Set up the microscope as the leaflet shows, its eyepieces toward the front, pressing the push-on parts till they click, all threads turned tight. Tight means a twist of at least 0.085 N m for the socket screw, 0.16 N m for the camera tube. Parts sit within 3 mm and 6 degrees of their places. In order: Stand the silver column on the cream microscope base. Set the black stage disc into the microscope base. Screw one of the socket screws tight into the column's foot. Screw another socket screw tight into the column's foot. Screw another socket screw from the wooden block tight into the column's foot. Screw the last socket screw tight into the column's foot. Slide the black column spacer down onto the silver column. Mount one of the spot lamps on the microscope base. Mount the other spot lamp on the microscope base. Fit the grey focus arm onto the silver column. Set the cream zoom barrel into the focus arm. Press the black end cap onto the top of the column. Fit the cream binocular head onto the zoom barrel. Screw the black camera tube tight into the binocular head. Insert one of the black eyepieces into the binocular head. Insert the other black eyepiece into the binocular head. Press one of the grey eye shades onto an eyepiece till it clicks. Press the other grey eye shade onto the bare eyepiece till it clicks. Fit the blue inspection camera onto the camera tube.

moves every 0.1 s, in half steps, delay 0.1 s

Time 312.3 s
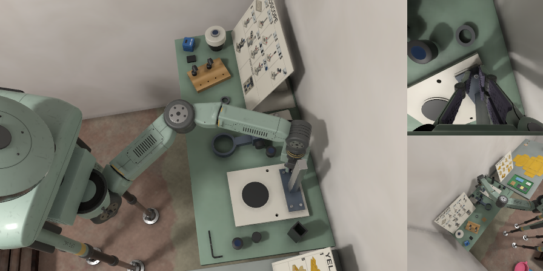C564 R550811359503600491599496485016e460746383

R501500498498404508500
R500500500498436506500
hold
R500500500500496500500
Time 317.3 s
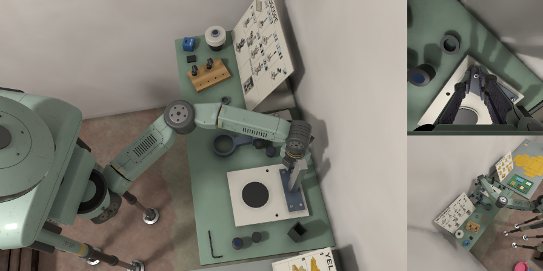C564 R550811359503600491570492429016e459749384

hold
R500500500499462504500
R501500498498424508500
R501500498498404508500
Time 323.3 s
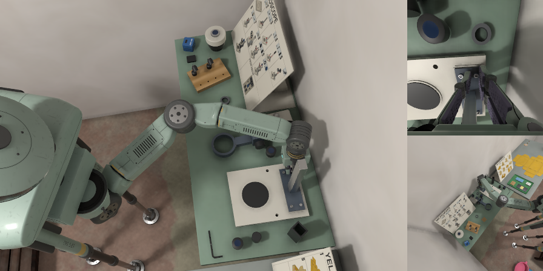C564 R550811358503600491597499524016e460746383

R500500500499474502500
hold
R500500500500500500491
hold
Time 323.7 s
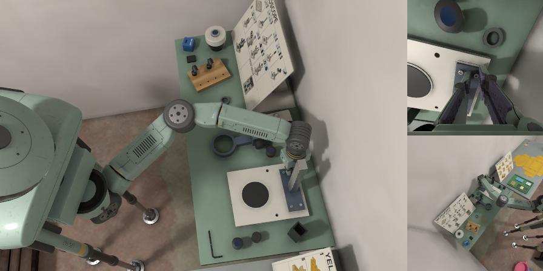C564 R550811358503600491594500535016e459745383

hold
hold
hold
hold
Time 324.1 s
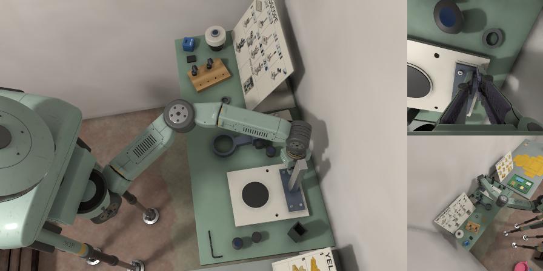C564 R550811359503600491594500535006e459745383

R499500497500508500497
R498500499501544496500
R498500499502582494500
R498502499502602492500
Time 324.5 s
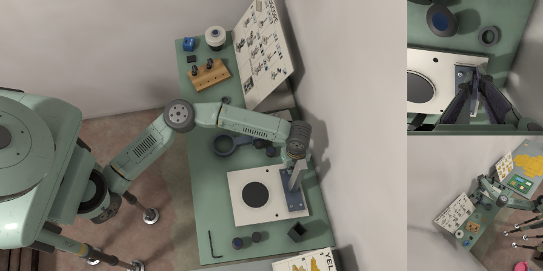C564 R550811359503600491600497498005e460746383

R498502499503608490500
R497502501503610490500
R499502502503604490510
R498502499502566494500
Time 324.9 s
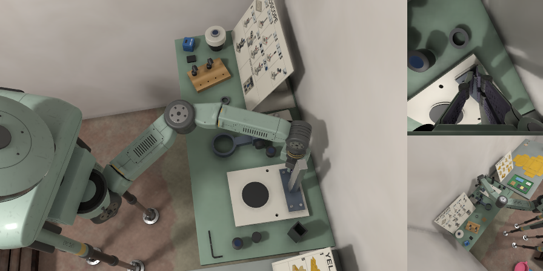C564 R550811359503600491578492438005e460749384

R498502499501528498500
hold
hold
hold
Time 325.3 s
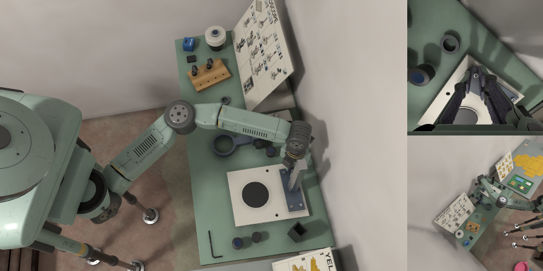C564 R550811359503600491570492429016e460749384

R500500500499460504500
R500500500498422508500
R501500498495404509500
R501500498496404507500
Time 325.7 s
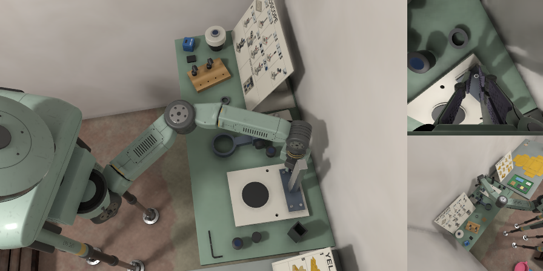C564 R550811359503600491593494465016e460748383

R501500498498402508500
R501502498498408508500
R501502498498440506500
R500500500499478504500
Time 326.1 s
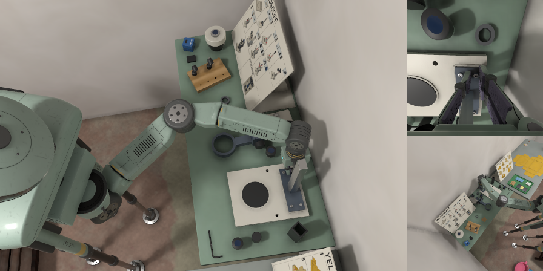C564 R550811358503600491597499525016e459746383

hold
R500502500500500500491
hold
hold
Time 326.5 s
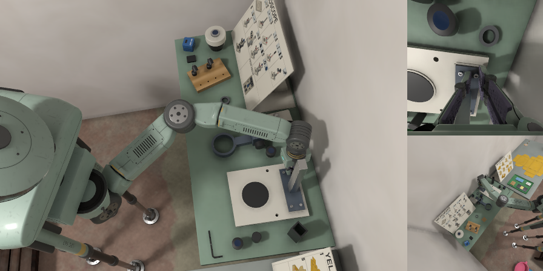C564 R550811359503600491597499525008e459746383

hold
R499500497500506500500
R498500499501538496500
R498500499502574494497
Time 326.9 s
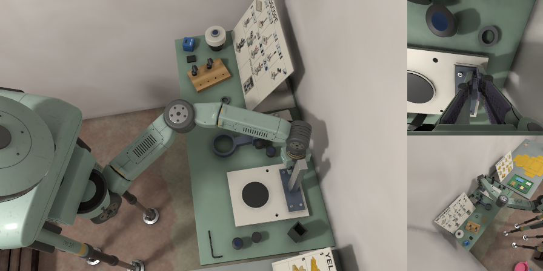C564 R550811359503600491599498515006e459746383

R498500499502594492500
R498500499502600492500
R498500499503600490500
R498500499502594492510
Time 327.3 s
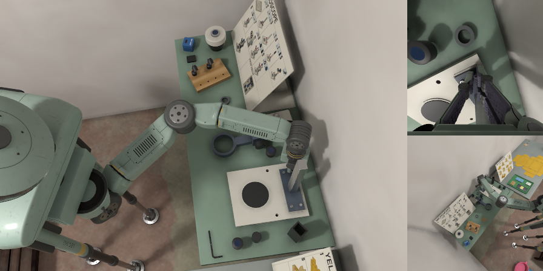C564 R550811359503600491587493451005e460748383

R498500499502562494500
R498500499501526498500
hold
hold
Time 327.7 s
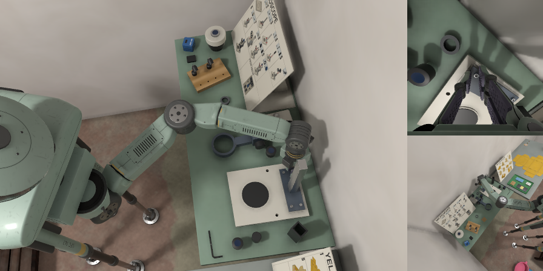C564 R550811359503600492570492429016e459749384

hold
R500500500497462503500
R501500498496424507500
R501500498497404510500
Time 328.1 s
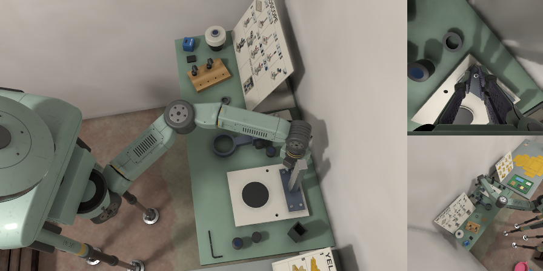C564 R550810359503600491586493449016e459748384

R501500498497402510500
R501500498497404510500
R500502500498408508500
R501502498499440504500
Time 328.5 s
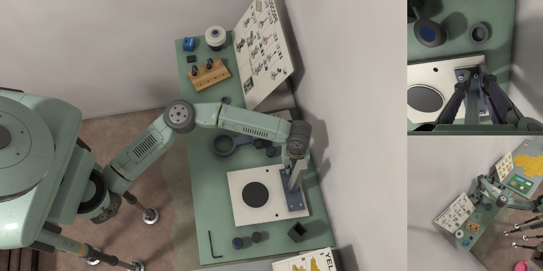C564 R550811358503600491598499521016e460746383

hold
R498502499499496502500
R500502500499500502491
R500502500
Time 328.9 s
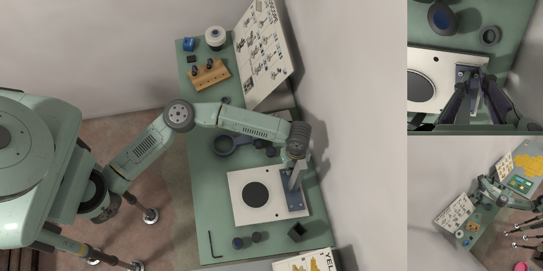C564 R550811358503600491597499525016e460745383

hold
hold
hold
hold
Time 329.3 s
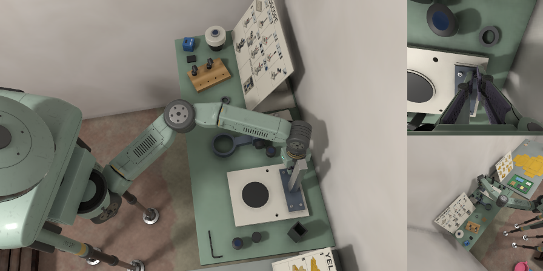C564 R550811359503600491597499525006e460745383

R498500499500508500497
R498500499501540496500
R498500499502574494500
R498500499502594492500
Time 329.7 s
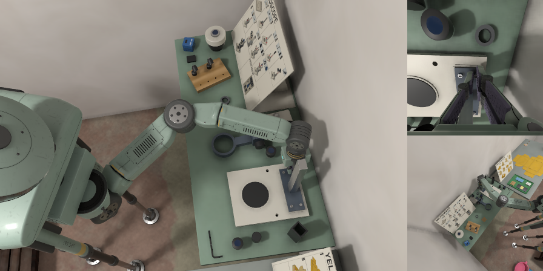C564 R550811359503600491600497499005e460746383

R498500499502598492500
R498500499503600490500
R498500499502594492510
R498500499499560496500
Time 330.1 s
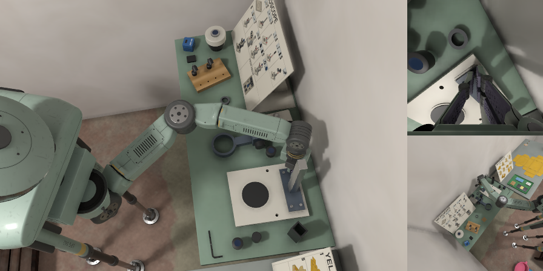C564 R550811359503600492578492437004e460748383

R498500499499526497500
hold
hold
hold
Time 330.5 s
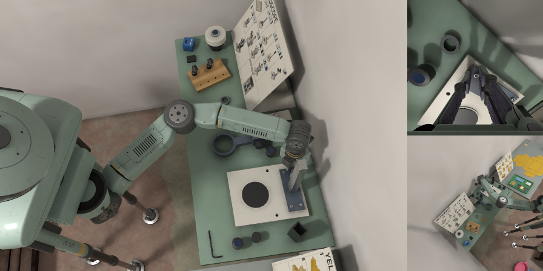C564 R550811359503600491570491429016e459749384

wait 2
R501502498499460504500
R501500498498418508500
R501500498497398510500
R501500498497398510500
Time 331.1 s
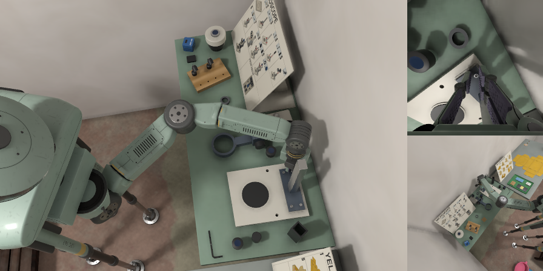C564 R550811359503600491595494468016e459747383

R501502498497400510500
R501502498498406508500
R500502500498438506500
hold
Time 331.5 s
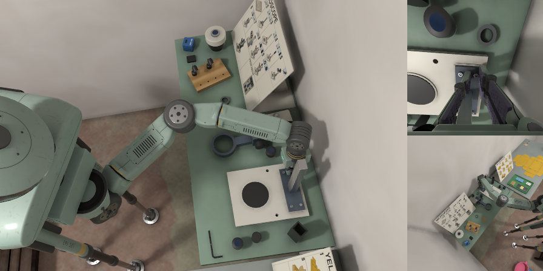C564 R550811358503600491596500528016e460745382

hold
R500502500500500500491
hold
hold
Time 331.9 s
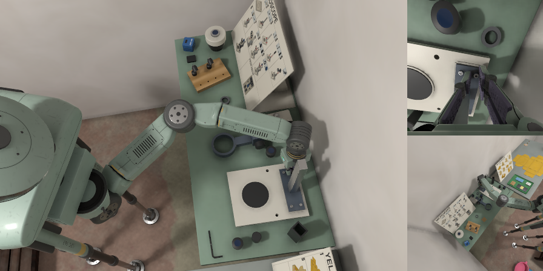C564 R550811358503600491595500531013e460745382

hold
hold
hold
R498500499500508500497
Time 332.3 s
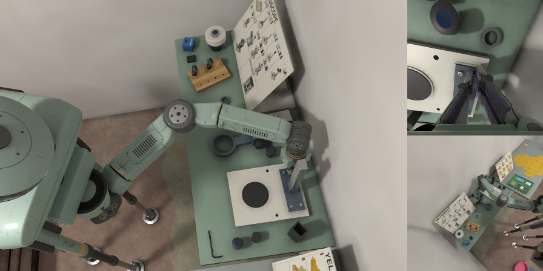C564 R550811359503600491595500530006e460745382

R498500499501542496500
R498500499502578494500
R498500499502598492500
R498500499503606490500
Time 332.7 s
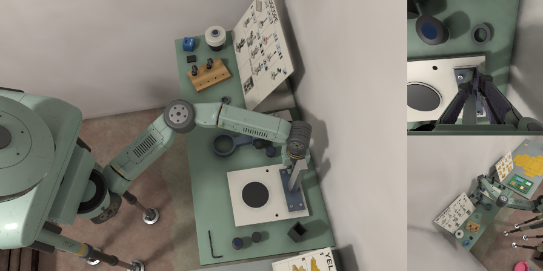C564 R550811359503600492599496486005e460746383

R498500499501604490500
R497500501502596492510
R498500499502564494500
R498500499501526498500
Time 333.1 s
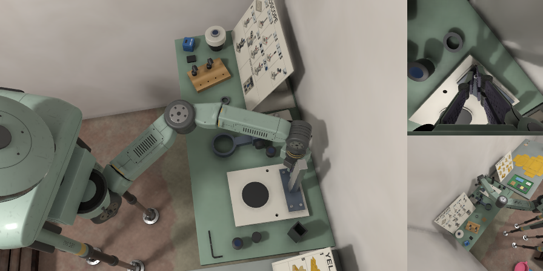C564 R550811359503600492572492431010e459748384

R501502498
hold
hold
R500502500499460504500
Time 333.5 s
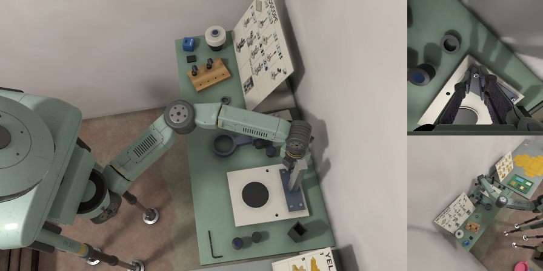C564 R550811359503600491570492429016e460748384

R501500498498420508500e498500499
R501500496495398509500
R501500496495394509500
R501502498497396510500
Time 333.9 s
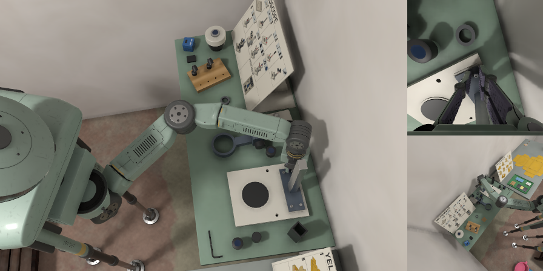C564 R550811359503600491599496485016e459748383

R500502500497404510500
R500502500498436506500
hold
hold
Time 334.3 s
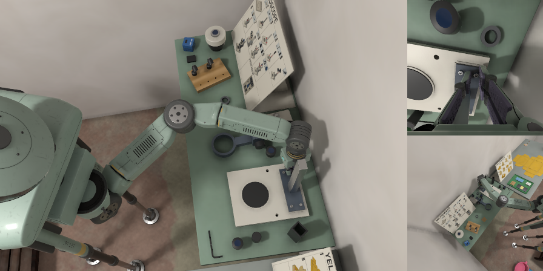C564 R550811358503600491595500531016e459746383

R500502500500500500491
hold
hold
hold
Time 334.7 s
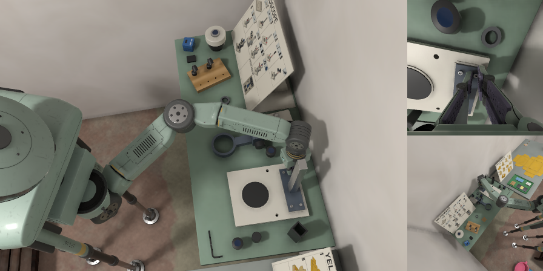C564 R550811359503600491595500532007e459746383

R499500497500508500500
R498500499501542498500
R498500499502580494497
R498500499503598490500
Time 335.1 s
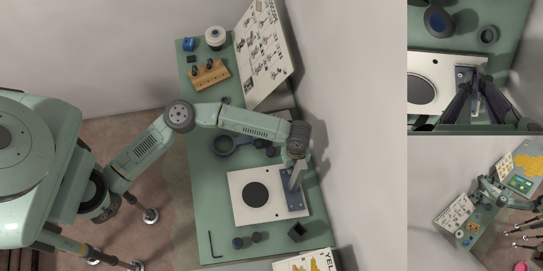C564 R550811359503600491600497496006e460747383

R498500499503606490500
R498502499503606490500
R498502499502598492510
R498502499502564494500
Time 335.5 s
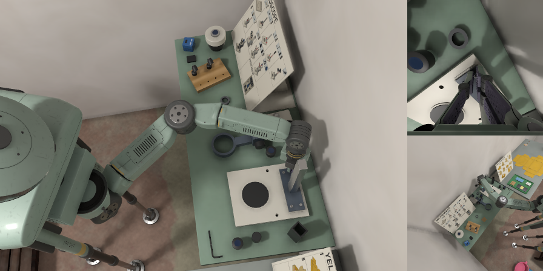C564 R550811359503600491574492433009e459749384

hold
R501502498
hold
hold
R501502498499462504500
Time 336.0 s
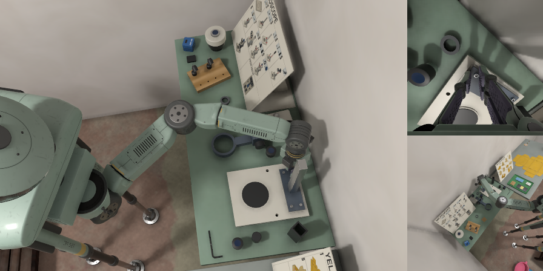C564 R550811359503600491570492429016e459749384

R501500498498424508500
R501500498495404509500
R501500498495402509500
R499502497497402510500
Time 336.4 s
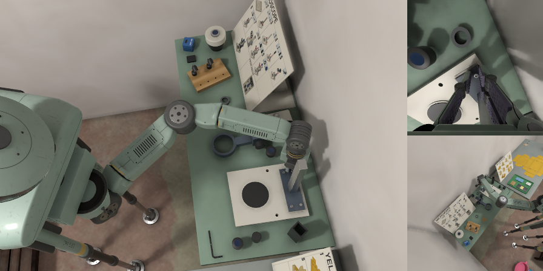C564 R550811359503600491596495474016e459747383

R501502498498410508500
R501502498499442504500
R500502500499478502500
hold
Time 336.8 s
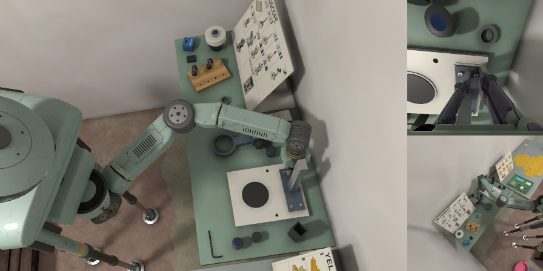C564 R550811358503600491597499525016e459746383

R500502500500500500491
hold
hold
hold
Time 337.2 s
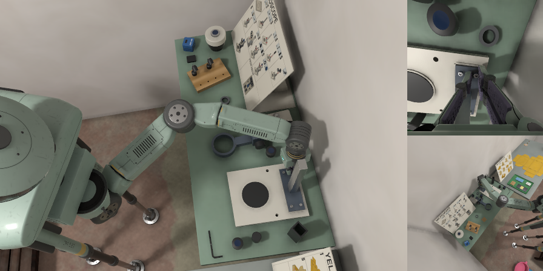C564 R550811359504600491597499525007e459746383

R499500497500506500500
R498500499501540498500
R498500499502576494497
R498500499502594492500
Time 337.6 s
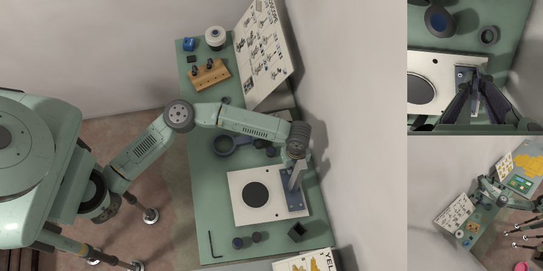C564 R550811359503600491600497500006e459747383

R498500499502598492500
R498500499502600492500
R498500499502592492510
R498500499502562494500
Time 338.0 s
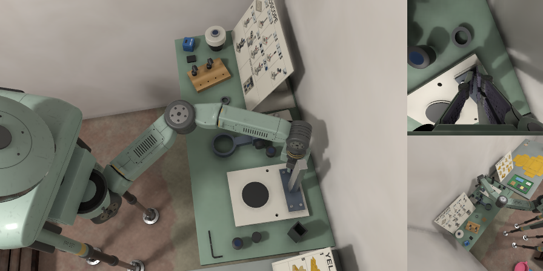C564 R550811359503600491578492437006e460749383

R498502499501526498500
R501502498
hold
hold
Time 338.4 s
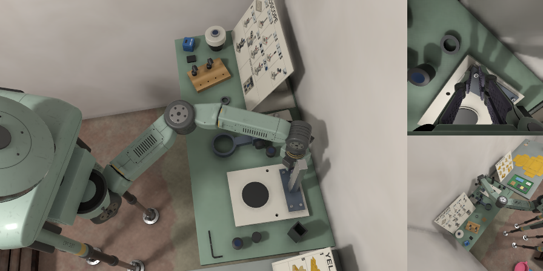C564 R550811359503600492570492429016e460749383

R500502500497458503500
R500500500496418507500
R501500498497396510500
R501500496497394510500
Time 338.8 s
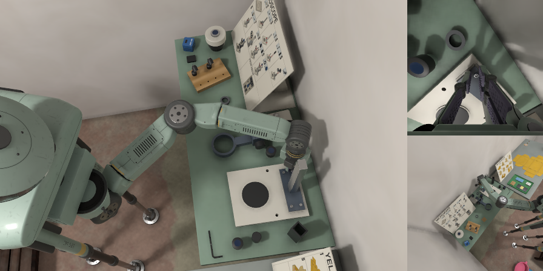C564 R550811359503600491591494460016e459748383

R501502498497396510500
R501502498497402510500
R501502498498438506500
R500502500499476502500
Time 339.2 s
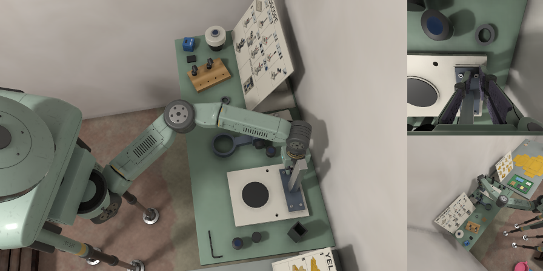C564 R550811358503600491596500528016e460745382

hold
R499502502500500500491
hold
hold
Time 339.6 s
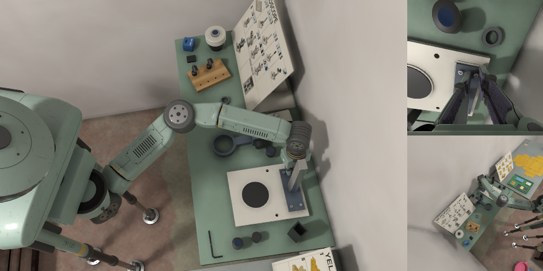C564 R550811358503600491595500533012e460745383

hold
R499500497500506500500
R498500499501538496500
R498500499502574494497
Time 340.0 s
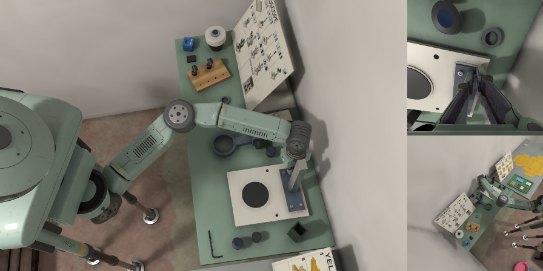C564 R550811359503600491596500530006e459746383

R498500499502594492500
R498500499502596492500
R498500499502596492500
R500500500502592492510
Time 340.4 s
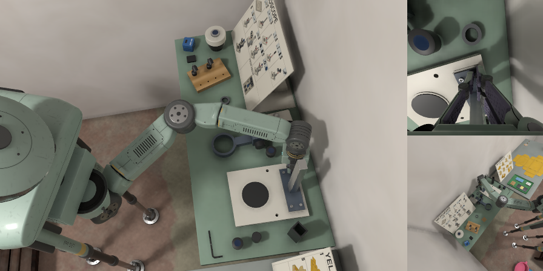C564 R550811359503600491594494467005e460748383

R500500500502558494500
R498502499501524498500
hold
hold
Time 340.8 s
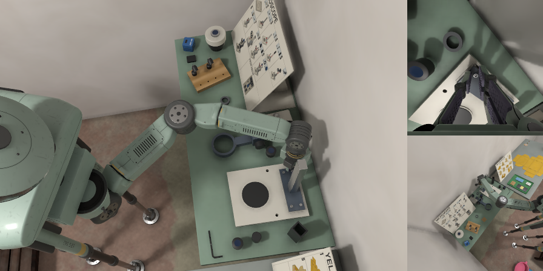C564 R550811359503600492577492437016e459748383

hold
R500502500497466503500
R500500500496430505500
R501500498498410508500
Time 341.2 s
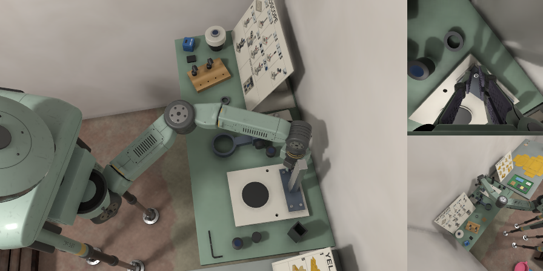C564 R550811359503600491586493449016e459748384

R501500498497408510500
R501500498497408510500
R501500498498410508500
R501500498498410508500
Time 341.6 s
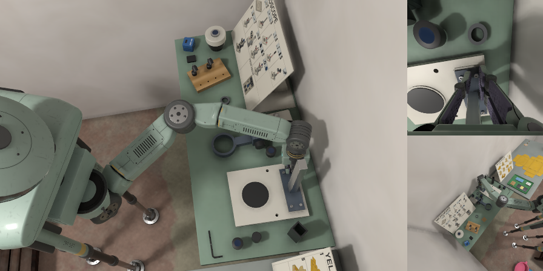C564 R550811359503600491599499512016e460745383

R501502498498414508500e498498499
R500502500498446506500
R500502500499478502500
hold
